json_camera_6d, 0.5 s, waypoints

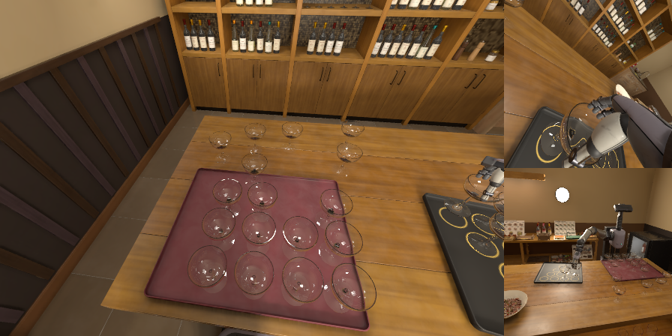R 640 50 539, 0 70 72, 63 -56 54, 81, tips 7 -9 103, 18 88 104, 3 89 103, -11 86 101. Base. Camera 1498, 0 -69 -72
{"arm": {"position": [0.640, 0.050, 0.539], "rotation": [-0.779, -0.449, 0.438, 0.627, -0.560, 0.541], "gripper": 0.081, "thumb": [0.007, -0.009, 0.103], "index": [0.018, 0.088, 0.104], "middle": [0.003, 0.089, 0.103], "ring": [-0.011, 0.086, 0.101]}, "base": [0.000, 0.000, 0.000]}

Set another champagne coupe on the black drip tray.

{"arm": {"position": [0.646, 0.083, 0.564], "rotation": [-0.778, -0.449, 0.439, 0.628, -0.560, 0.541], "gripper": 0.070, "thumb": [0.006, 0.004, 0.106], "index": [0.018, 0.084, 0.105], "middle": [0.003, 0.085, 0.103], "ring": [-0.011, 0.081, 0.102]}, "base": [0.000, 0.000, 0.000]}
